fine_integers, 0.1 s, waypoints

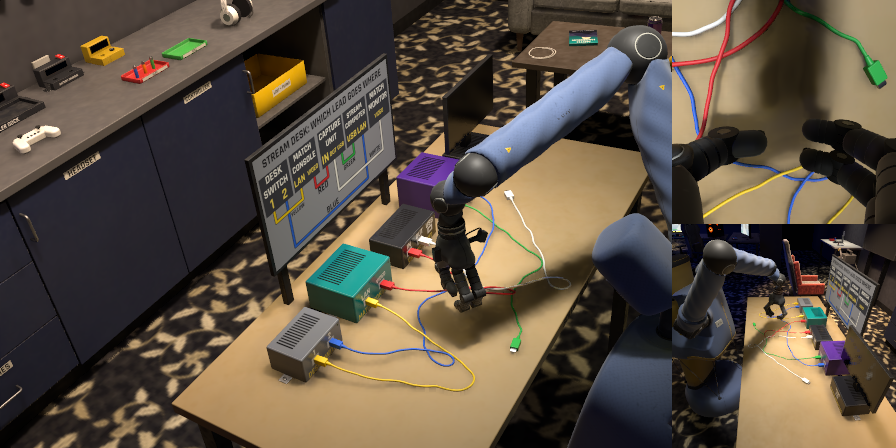R 518 54 871, -10 3 -99, -96 27 10, 30, tips 0 -27 158, 15 25 160, -15 26 160. Base. Camera -437 959 2022, 69 -44 -57, -61 -78 -13
51820,5417,87093,18593,-24565,-1344,3007,0,-2686,15847,1517,2547,16011,-1517,2594,15975,0,0,0

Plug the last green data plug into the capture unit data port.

46065,3832,86949,22655,-20599,-1377,3109,0,-2813,15854,1517,2629,15984,-1517,2646,15951,-17,62,-4
